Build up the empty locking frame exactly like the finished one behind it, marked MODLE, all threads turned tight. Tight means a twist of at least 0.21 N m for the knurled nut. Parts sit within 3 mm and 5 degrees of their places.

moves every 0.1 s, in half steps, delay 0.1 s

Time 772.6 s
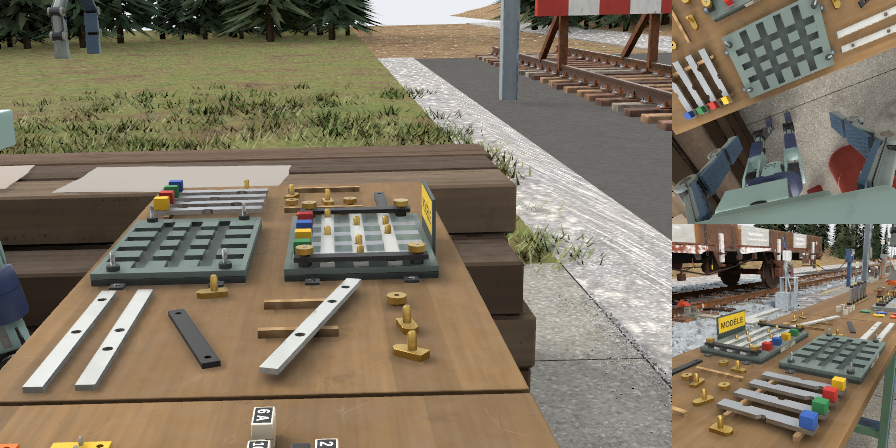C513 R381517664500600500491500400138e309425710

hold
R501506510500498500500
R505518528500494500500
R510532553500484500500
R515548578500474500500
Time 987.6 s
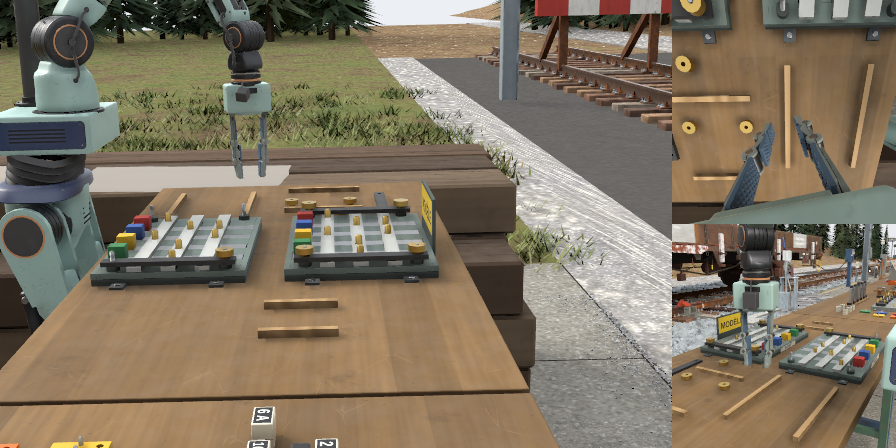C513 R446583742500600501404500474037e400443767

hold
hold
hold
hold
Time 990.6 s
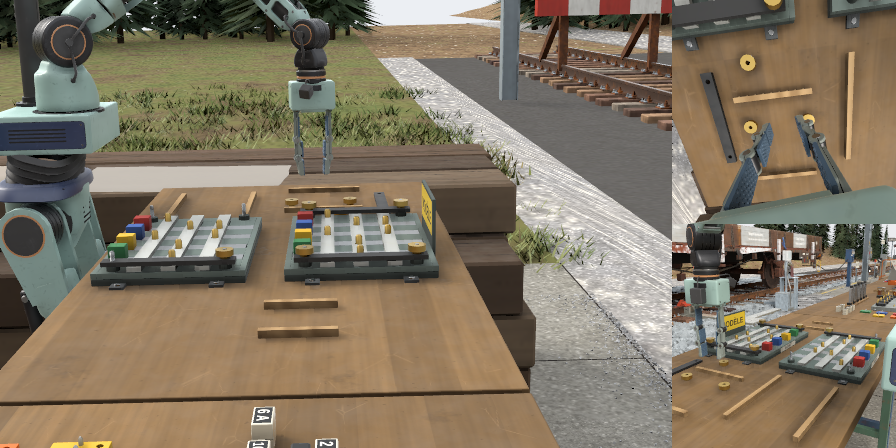C513 R484583745499600500401499486042e418462771

R614504507499510497500
R607510508499508497500
R588520506501508498500
R565528506
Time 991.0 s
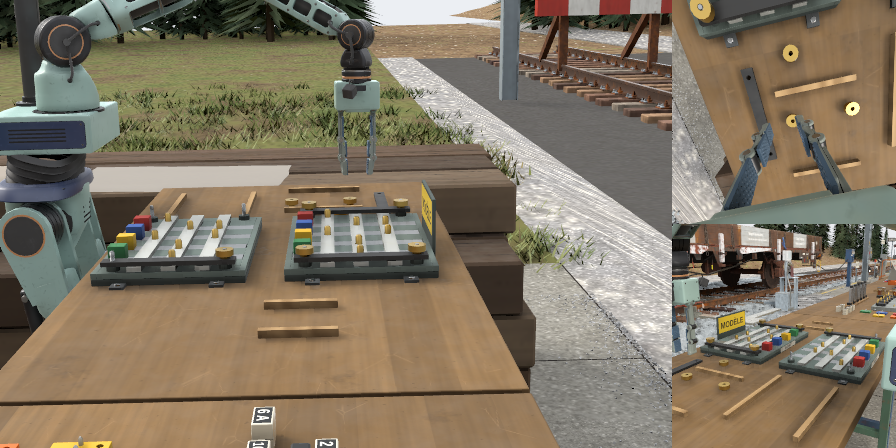C513 R508584745499600500400499495042e430480767

R538528502
R518524501
R506512501
hold
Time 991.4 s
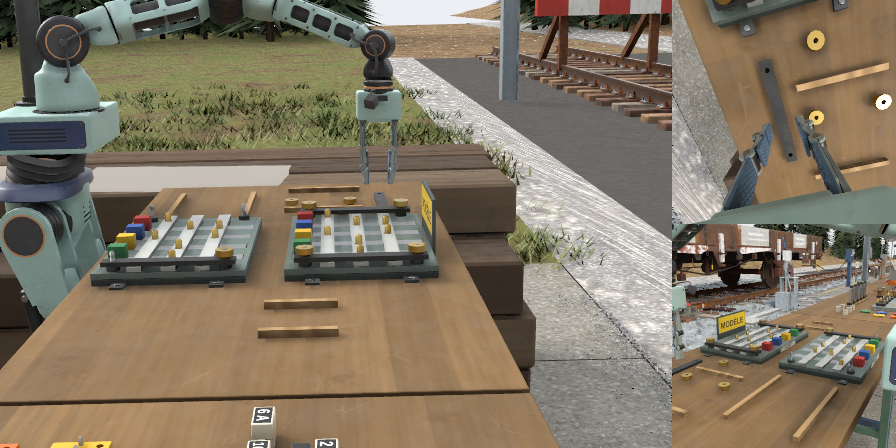C513 R517590746499600500400499497042e436492762

hold
R502518496501502498500
R505534496
R506546494
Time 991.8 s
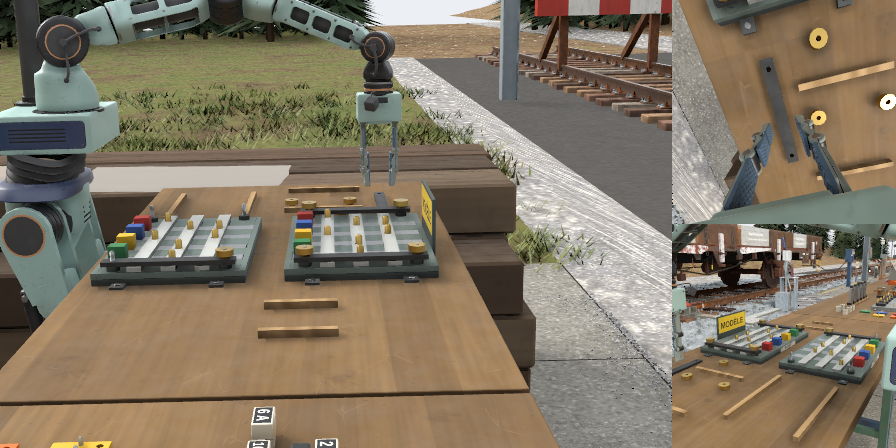C513 R517591746500600501400500498042e436493762

R505544496501502498500
R502536496
R501520498
R500510500
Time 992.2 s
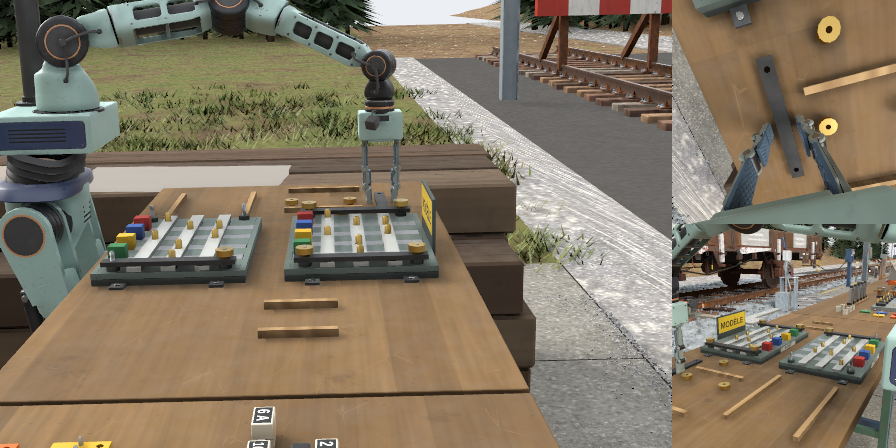C513 R518600745501600501400501499042e438499760

hold
R500502500498500499472
hold
R500502500500500500500
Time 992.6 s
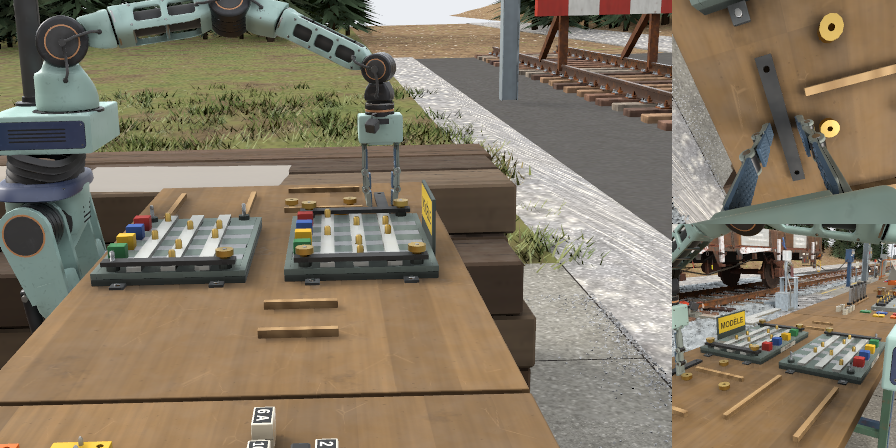C513 R518601745501600501400501499041e438499760

hold
hold
hold
hold
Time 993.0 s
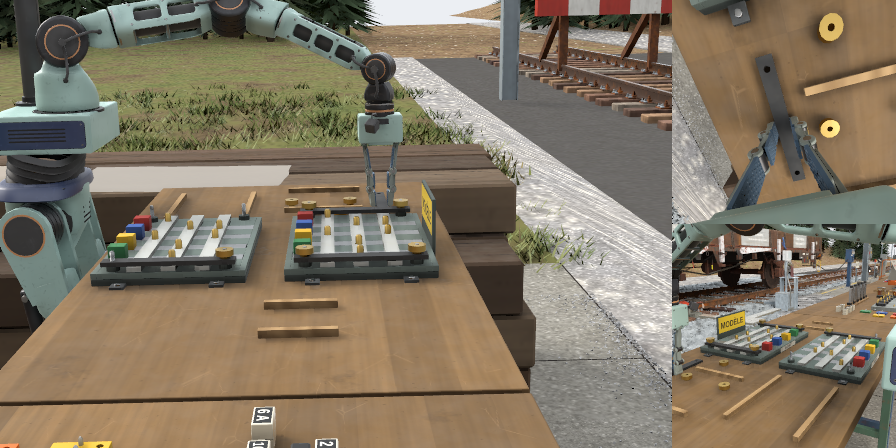C513 R518601745501600501400501499024e438499760

hold
R500480500
R500458500
R493432496500498500500
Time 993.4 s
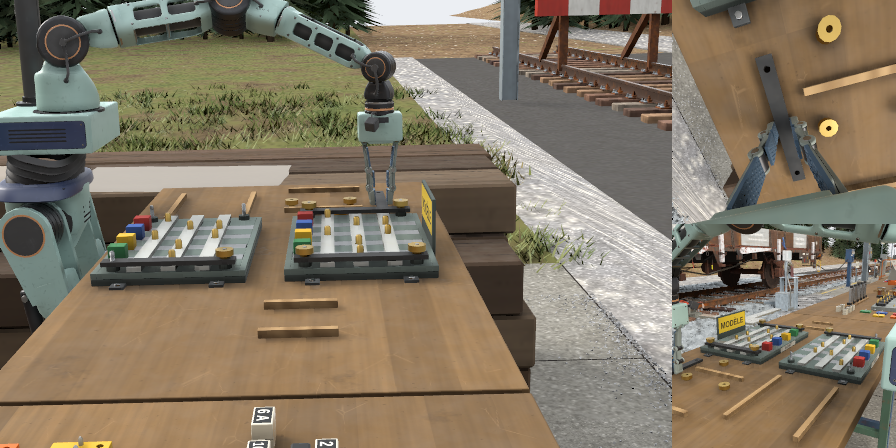C513 R518599745501600501400501499023e437498760

R475420487500494500500e480434516
R445434468500482500500
R413460451500470500500
R394482443499458502500
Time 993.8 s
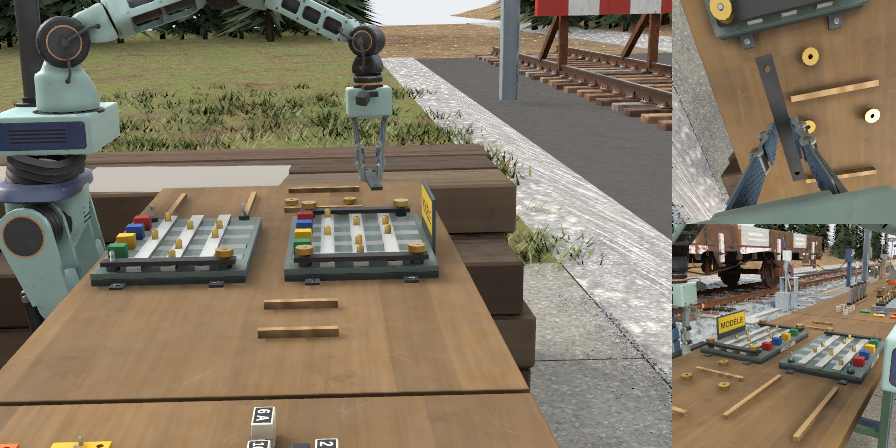C513 R510586740501600501401501489023e433484763

R391492441498452504500
R388500442500446504500
R389500440500442504500
R389498440500440504500
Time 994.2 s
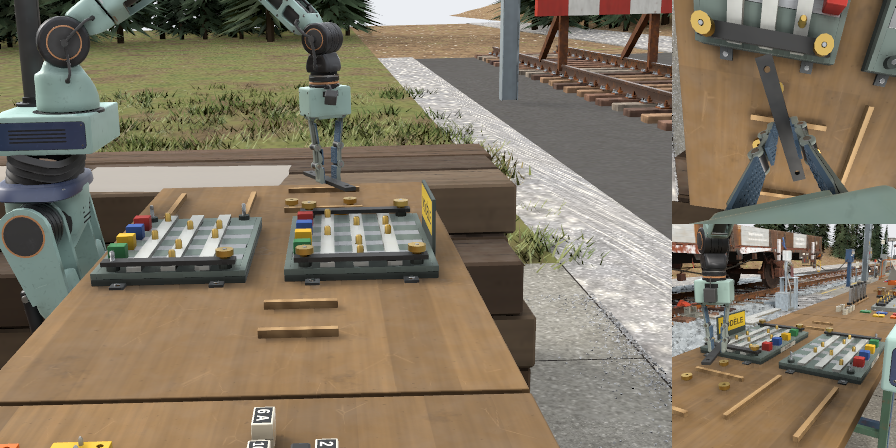C513 R486585728501600501412502453023e424464760

R390498443499438502500
R388500442499436502500
R390498443500436504500e463454446
R388498442500438504500e462458443
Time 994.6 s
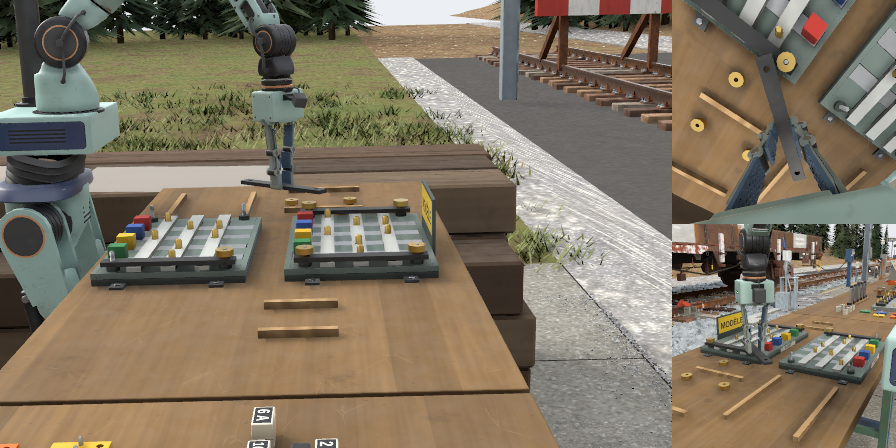C513 R463585716501600501443501418023e415450749

R388500442501442503500e459462437
R388500442501446503500
R392498447501452503500
R408498455501464503500
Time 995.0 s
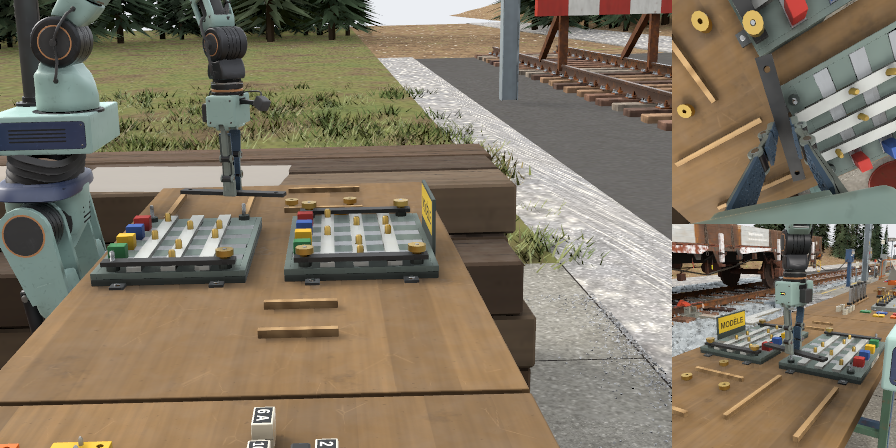C513 R439585703501600501482501402023e405441735

R422500463501474503500
R450502475499484502500
R472504485499492502500
R488502493
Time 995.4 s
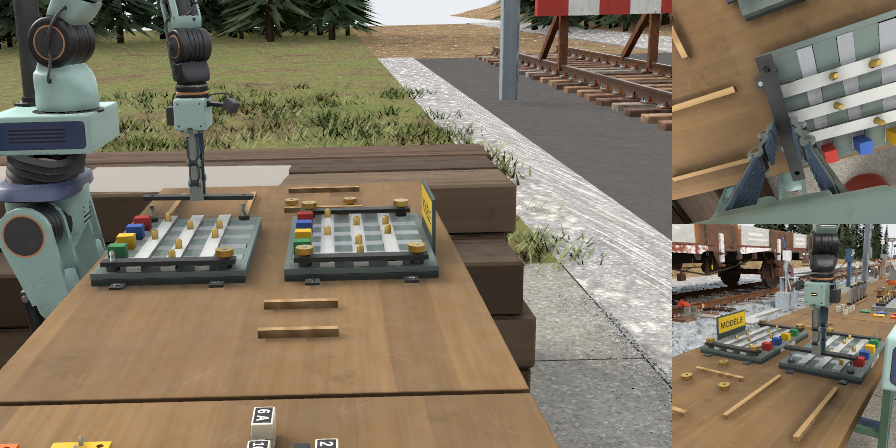C513 R425585696500600501500501400023e398437726

hold
hold
hold
hold
hold
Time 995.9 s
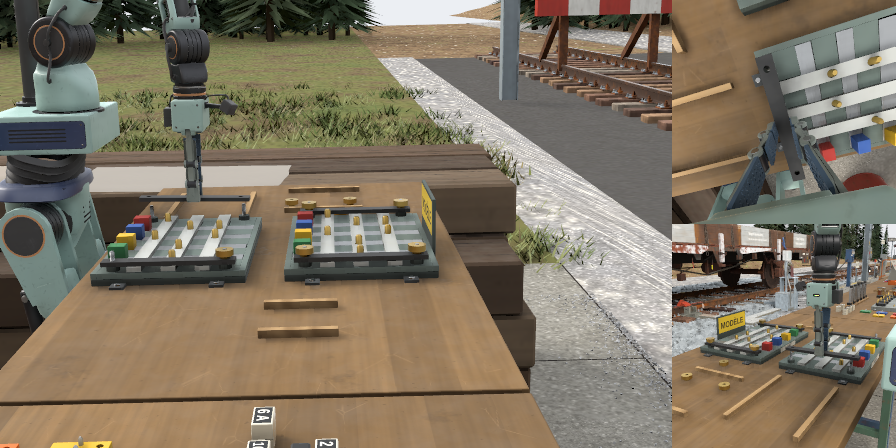C513 R424585696499600501500501400023e398438725

R505498498501498498500
R508500498
R505504498501498498500
R502508501
R500510500
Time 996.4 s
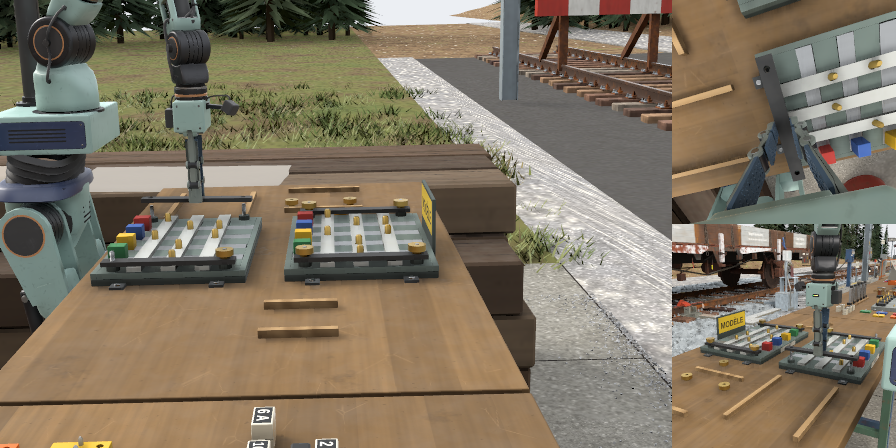C513 R425586695500600501502501400023e398438724

R500508500
R500508500
R500508500
R500508500
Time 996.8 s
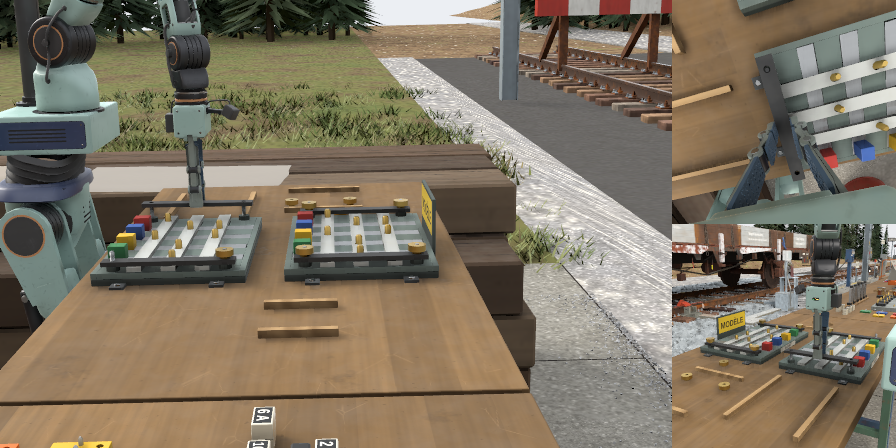C513 R425588695501600501502501400023e400439722

R500508500
R498508499
R498508499
R500510500
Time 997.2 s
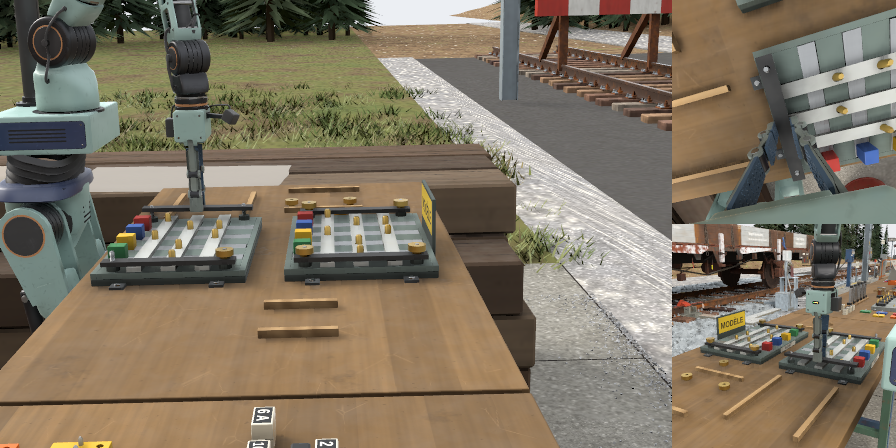C513 R425591695501600501502501400023e401441721

R500510500
R500508500
R500506500
R500504500
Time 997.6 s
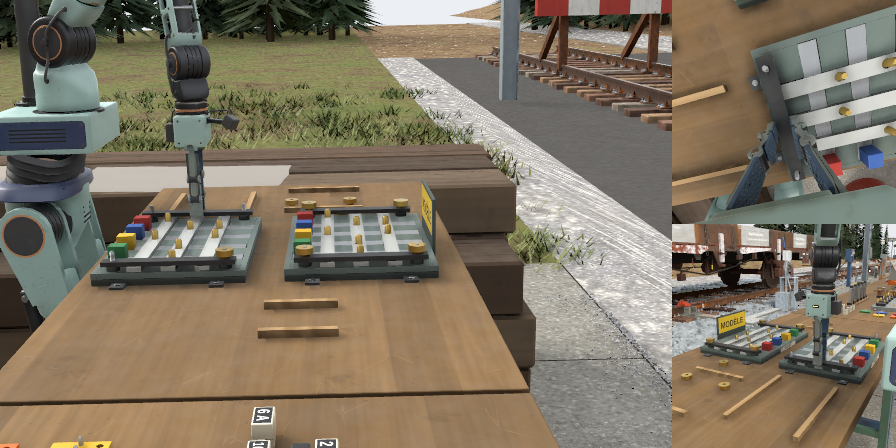C513 R425593695501600501502501400023e402442719

hold
hold
R499502502500500500510
hold
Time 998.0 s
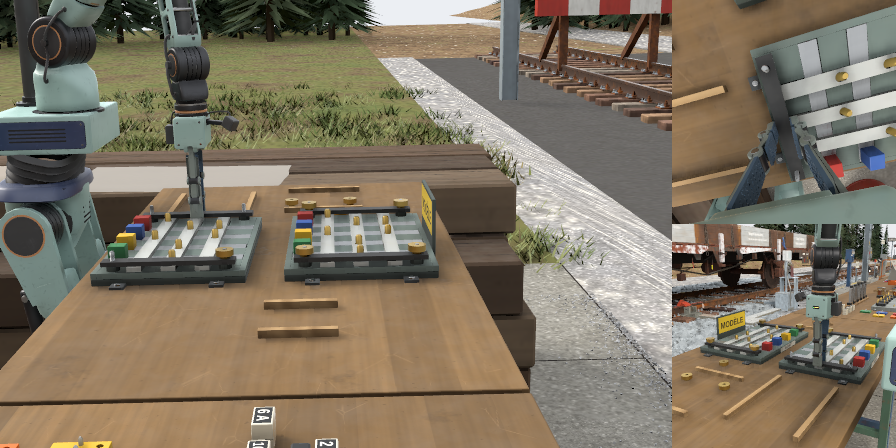C513 R425594695501600501502501400023e403442719

hold
hold
R501490498
R501474498
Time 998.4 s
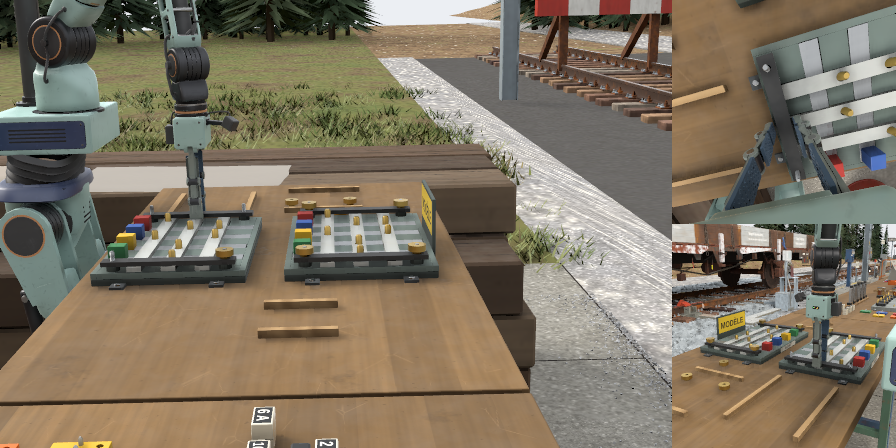C513 R425594696501600501502501400034e403442719

R508462502500502500510
R523458508
R551466514500504500500
R581478523499508502500
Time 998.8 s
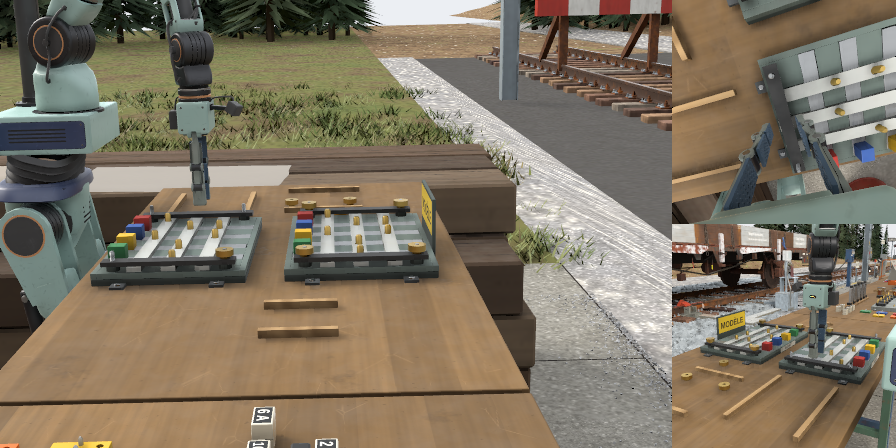C513 R428586696501600501500501400044e399439724

R602490530499510502500
R613498534500512500500e552534546
R616500533498514499500e553540545
R616500533498516499500e551542541
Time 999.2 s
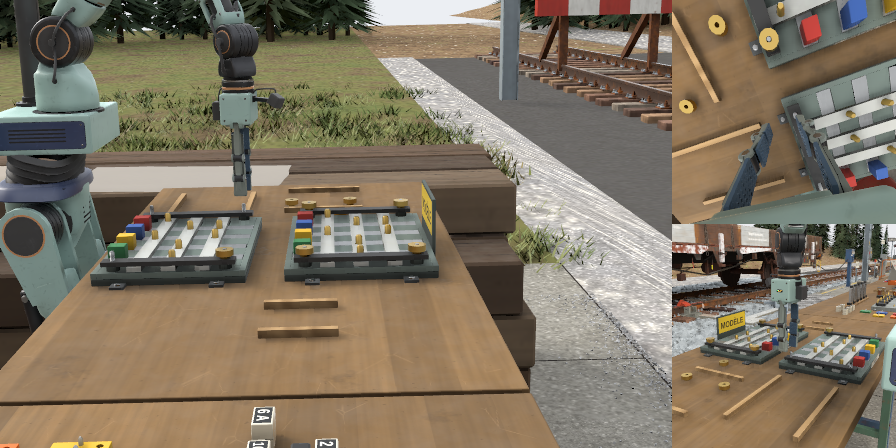C513 R450584703500600501492501400044e407443733

R616500533498516499500
R616500533498516499500
R615502535499514497500
R612504533501514498500
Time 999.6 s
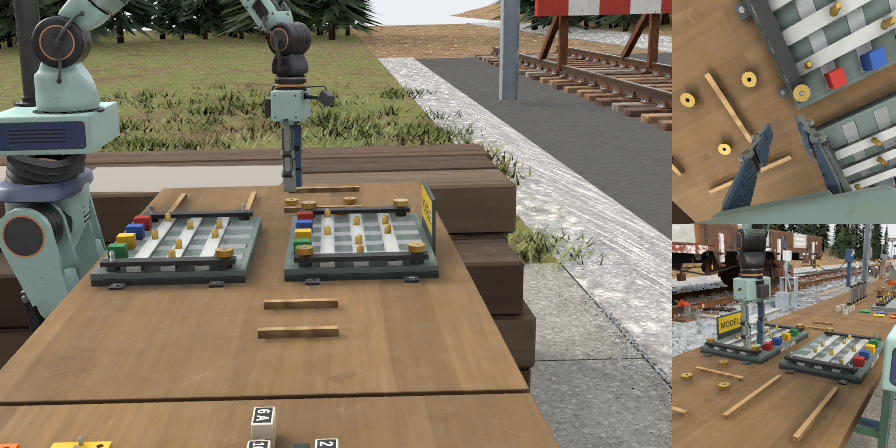C513 R475584710499600500480500402044e418453741

R596510529501510498500
R579520522499506497500
R551526514499504497500
R527526508
